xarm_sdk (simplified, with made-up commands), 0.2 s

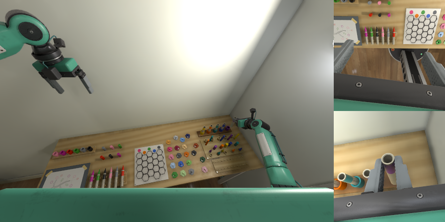R 672 -532 168, 74 13 -66, 18 -98 0, 18. L 502 365 599, 0 0 -100, 0 -100 0, 110. Base. Head 0 49. Camera 133 0 902, 65 0 -76, 0 -100 0
right.set_servo_cartesian([671.8, -531.7, 168.4, 179.7, -49.0, 10.6])
right.set_gripper_position(137)
left.set_servo_cartesian([502.0, 365.4, 599.2, 179.9, 0.1, 0.1])
left.set_gripper_position(850)
base.move(0.0, 0.0, 0.0)
head.move(-0.1, 49.3)

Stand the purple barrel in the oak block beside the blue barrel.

right.set_servo_cartesian([676.9, -532.4, 142.4, 179.5, -56.4, 10.5])
right.set_gripper_position(92)
left.set_servo_cartesian([501.8, 365.6, 599.2, 179.9, 0.1, 0.1])
base.move(0.0, -0.1, 0.0)
